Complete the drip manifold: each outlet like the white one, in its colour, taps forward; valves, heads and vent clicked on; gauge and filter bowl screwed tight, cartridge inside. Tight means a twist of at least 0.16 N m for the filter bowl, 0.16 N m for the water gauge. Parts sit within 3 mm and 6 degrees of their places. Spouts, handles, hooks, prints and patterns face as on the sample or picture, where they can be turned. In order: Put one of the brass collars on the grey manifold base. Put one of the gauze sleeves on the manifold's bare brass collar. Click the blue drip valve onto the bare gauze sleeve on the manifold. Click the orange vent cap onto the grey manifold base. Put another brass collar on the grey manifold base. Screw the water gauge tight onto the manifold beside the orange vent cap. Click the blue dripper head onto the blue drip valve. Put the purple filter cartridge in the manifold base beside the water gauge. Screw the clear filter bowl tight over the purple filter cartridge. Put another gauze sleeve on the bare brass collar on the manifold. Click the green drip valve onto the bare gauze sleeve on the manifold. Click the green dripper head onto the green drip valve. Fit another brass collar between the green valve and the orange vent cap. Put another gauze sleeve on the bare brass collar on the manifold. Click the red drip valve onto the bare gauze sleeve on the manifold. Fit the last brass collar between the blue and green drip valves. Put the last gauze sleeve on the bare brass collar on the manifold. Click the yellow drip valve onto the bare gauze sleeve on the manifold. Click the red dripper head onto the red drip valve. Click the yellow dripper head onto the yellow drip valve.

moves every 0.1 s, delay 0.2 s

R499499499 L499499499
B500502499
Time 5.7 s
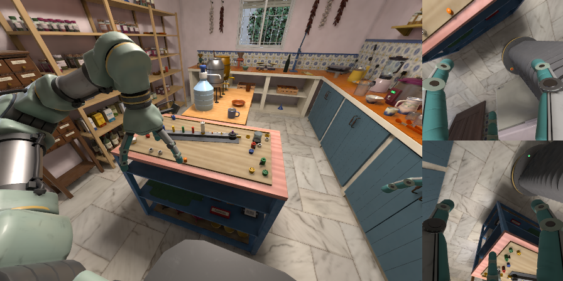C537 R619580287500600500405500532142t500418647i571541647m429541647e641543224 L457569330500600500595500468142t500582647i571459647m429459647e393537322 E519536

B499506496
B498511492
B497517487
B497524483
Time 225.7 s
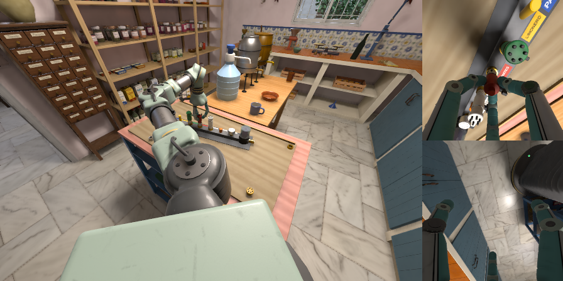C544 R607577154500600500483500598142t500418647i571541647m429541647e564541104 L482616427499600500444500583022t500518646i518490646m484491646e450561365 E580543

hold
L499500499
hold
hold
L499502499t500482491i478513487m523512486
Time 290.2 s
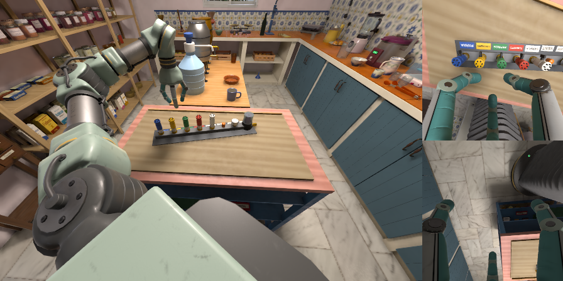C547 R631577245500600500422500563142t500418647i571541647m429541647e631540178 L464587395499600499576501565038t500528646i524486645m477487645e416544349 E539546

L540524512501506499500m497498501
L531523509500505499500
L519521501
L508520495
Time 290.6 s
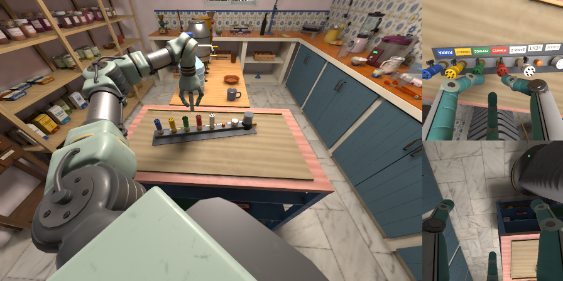C547 R631577245500600500422500563142t500418647i571541647m429541647e631540178 L480597400500600500581500559039t500528646i524487646m477486646e428546355 E539546

L502514493
hold
hold
hold
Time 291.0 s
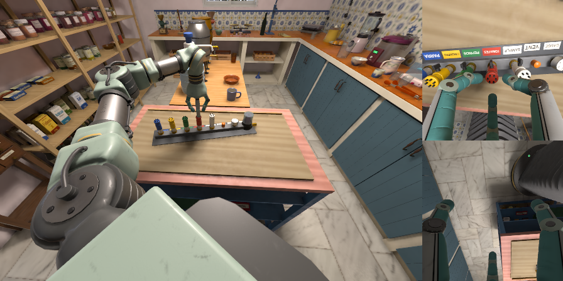C547 R631577245500600500422500563142t500418647i571541647m429541647e631540178 L483604399500600500582500558041t500528646i525486646m475486646e428549355 E539546

L499504499
L498510499
L498514499
L498514499t500496500i497501500m503502500
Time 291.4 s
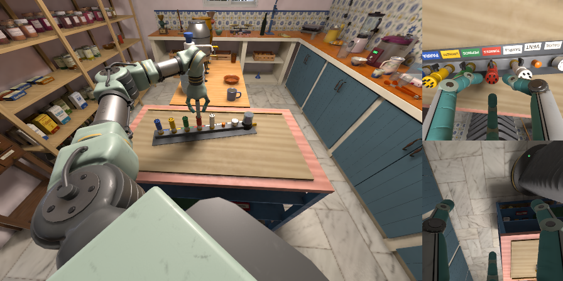C547 R631577245500600500422500563142t500418647i571541647m429541647e631540178 L483605399500600500582500558041t500528646i525486646m475486646e428550355 E539546

L499511499m504502500
L499508499t500496500
L500504499t500496500i497502500m504502500
Lt500496500i497502500m504502500
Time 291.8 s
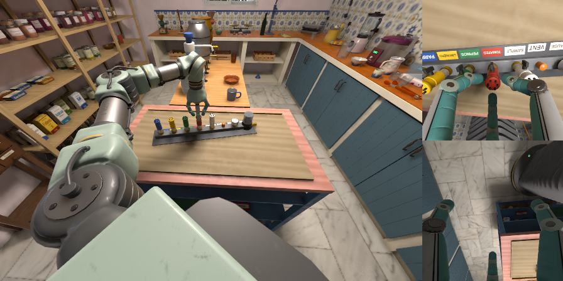C547 R631577245500600500422500563142t500418647i571541647m429541647e631540178 L483610399500600500582500558036t500525646i523487646m478487646e428552355 E539546

Lt500496500m504502500
Lt500498500i497502500m504503500
Lt500501500i497502500m501501500
Li497502501m499500500
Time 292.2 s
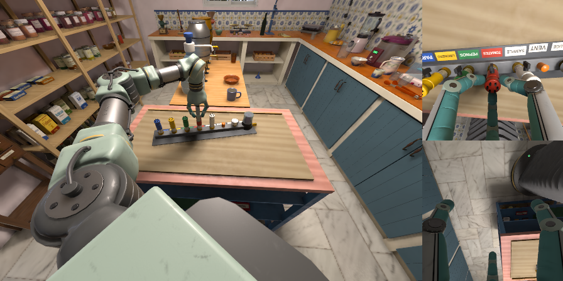C547 R631577245500600500422500563142t500418647i571541647m429541647e631540178 L483611399500600500582500558028t500522647i520489646m482489647e428552355 E539546

L499498499501498500500t500496499i497502499m505503498
L499498499501496500500t500488495i487507493m515509492
L500498499500495500500t500483493i482510489m521512489
L500498499500494500500m519511489
L500498499500494500500
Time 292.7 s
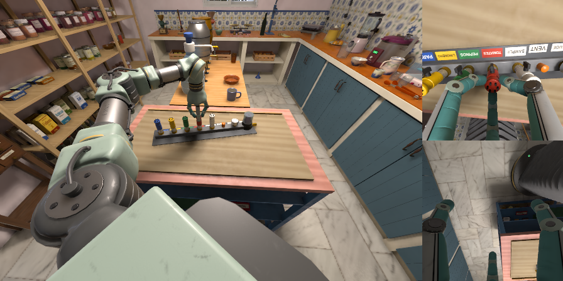C547 R631577245500600500422500563142t500418647i571541647m429541647e631540178 L483611399500600500580500560025t500521646i518490646m483490646e428552355 E539546

L499498499500494500500
Lt500484492i480510488m520514487
Lt500482491i477511487m522515486
L499497499500499500500t500480489i475512484m524517483
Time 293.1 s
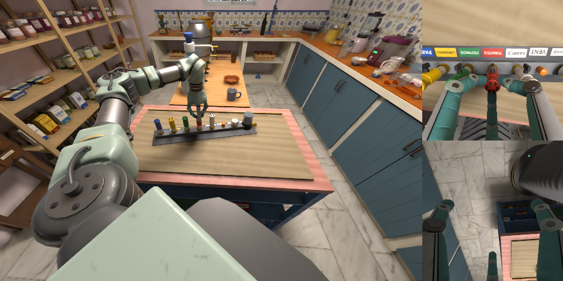C547 R631577245500600500422500563142t500418647i571541647m429541647e631540178 L483611399500600500576500565024t500520646i518491646m484489646e428553355 E539546

hold
Li475511485
hold
L499497499501498500500
L499497499501496500500
L499497499500494500500
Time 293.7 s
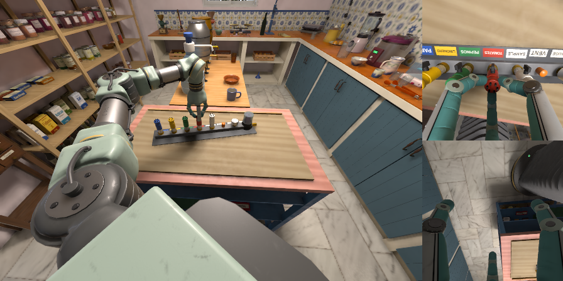C547 R631577245500600500422500563142t500418647i571541647m429541647e631540178 L483611399500600500575500566023t500520646i518491646m484489646e428553355 E539546

L499497499500494500500
hold
Li474510485m524518483
hold
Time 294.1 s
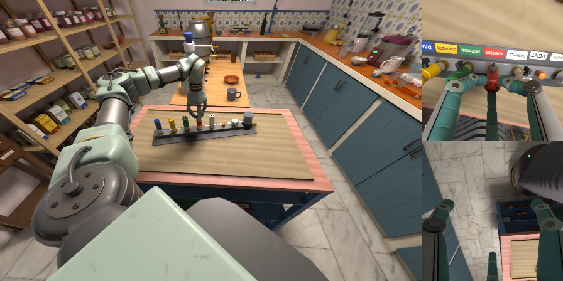C547 R631577245500600500422500563142t500418647i571541647m429541647e631540178 L483611399500600500571500571023t500520646i518491646m484489646e428553355 E539546

hold
L499498499500501500500t500490496i486506494m513510493
L499498499500502500500t500501500i500501500m501500500
L499498499500503500500t500502500i501500500m499499500
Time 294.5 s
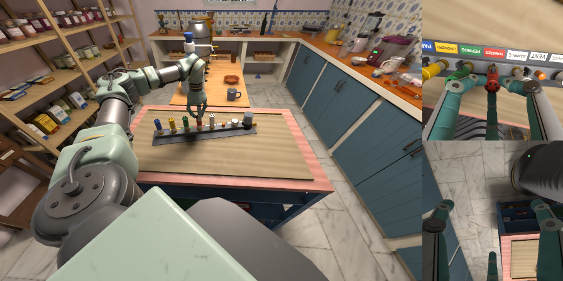C547 R631577245500600500422500563142t500418647i571541647m429541647e631540178 L483611399500600500571500571023t500520646i518491646m484489646e428553355 E539546

L500498499t500502500i502499500m498499500
L500497499t500503499i503498499m497498499
L500495499t500508500i507495500m492496500
L499486498t500512500i511493500m488494500
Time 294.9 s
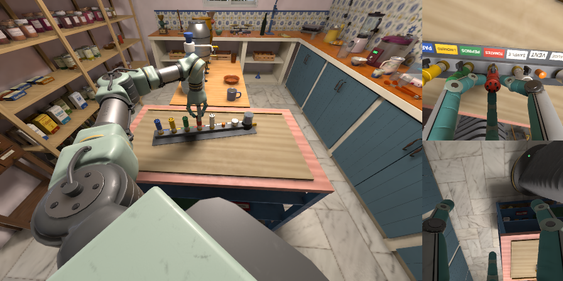C547 R631577245500600500422500563142t500418647i571541647m429541647e631540178 L483610400500600500572500569029t500523646i520490646m481488646e428553355 E539546

L499476497t500511501i509494501
L499461494
L499450492m497499500
L498443490i501499500
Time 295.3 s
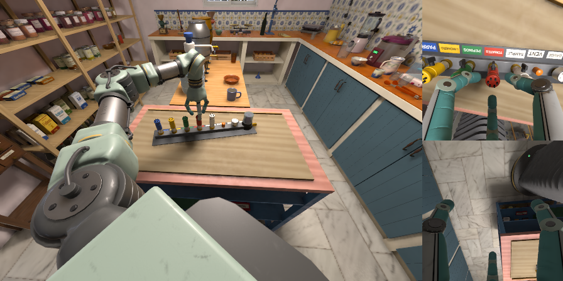C547 R631577245500600500422500563142t500418647i571541647m429541647e631540178 L483603399500600500572500569053t500535647i530483646m470482646e428549355 E539546

L498444489
L498453489
L498464491
L499479494
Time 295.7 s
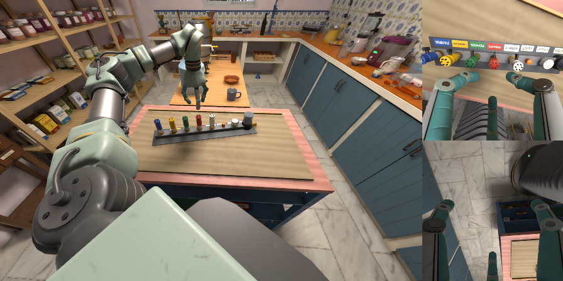C547 R631577245500600500422500563142t500418647i571541647m429541647e631540178 L482584396500600500572500569055t500536647i531483647m469482646e427540354 E539546

hold
hold
hold
L499499499
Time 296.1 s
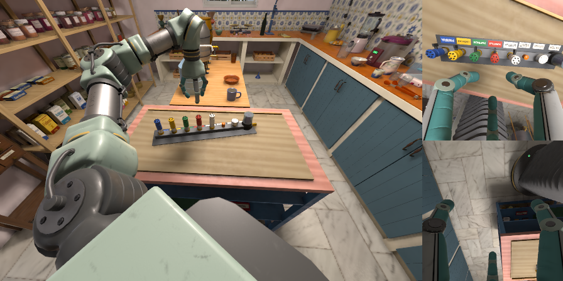C547 R631577245500600500422500563142t500418647i571541647m429541647e631540178 L482579394500600500572500569055t500536647i531482647m469482646e427538353 E539546

hold
L498499499
hold
hold
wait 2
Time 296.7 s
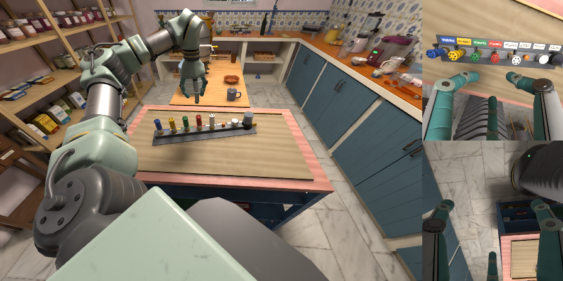C547 R631577245500600500422500563142t500418647i571541647m429541647e631540178 L482579395500600500572500569055t500536647i531482647m469482646e427538353 E539546

hold
hold
hold
hold
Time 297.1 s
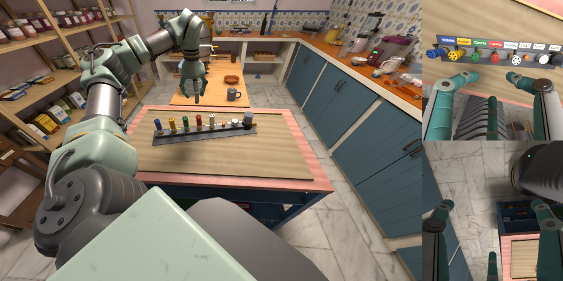C547 R631577245500600500422500563142t500418647i571541647m429541647e631540178 L482580395500600500572500569055t500536647i531482647m469482646e427538353 E539546

hold
hold
hold
hold
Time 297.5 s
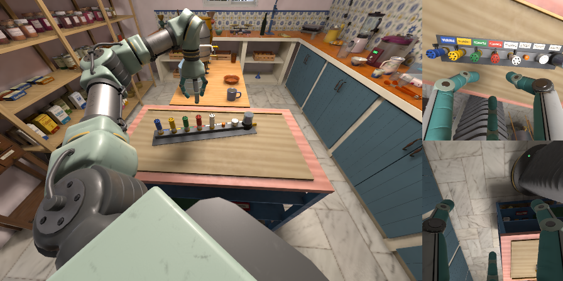C547 R631577245500600500422500563142t500418647i571541647m429541647e631540178 L482580395500600500572500569055t500536647i531482647m469482646e427538353 E539546

done
